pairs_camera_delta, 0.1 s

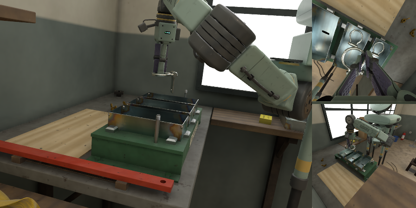R 14 -115 812, -11 94 33, -17 -34 92, 9. Base. Camera 289, 9 -97 -23

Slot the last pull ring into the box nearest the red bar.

position x=-31 y=+13 z=-51 rotation rx=-1.4 ry=+10.6 rz=+2.8 grip=-9 | base forward=+0 left=+0 turn_left=+0.0
